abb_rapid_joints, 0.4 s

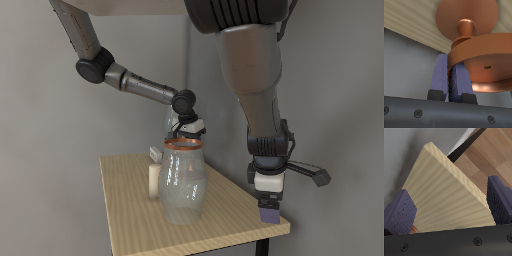R joints -62 -6 11 117 2 -31 92, 35 -301 92, 39 -16 -91, -89 18 -41, 94. L joints 48 10 -102 87 30 -61 57, 389 -68 122, 26 -21 -94, 61 79 -1, 7. Torso joints 644. Base. Camera -573 -208 351, 97 16 -16, 16 -99 2
T_ROB_R: MoveAbsJ [-61.7,-5.7,11.0,117.0,2.4,-31.1,92.0], vmax, fine, tool0;
T_ROB_R: g_MoveTo 94.0;
T_ROB_L: MoveAbsJ [47.6,10.2,-101.8,86.7,30.4,-60.6,57.3], vmax, fine, tool0;
T_ROB_L: g_MoveTo 6.9;
Set_torso [644.0];
Set_base [0.0,0.0,0.0];

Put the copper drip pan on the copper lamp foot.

T_ROB_L: MoveAbsJ [45.8,6.1,-101.6,82.1,29.4,-60.3,57.4], vmax, fine, tool0;
T_ROB_L: g_MoveTo 0.0;
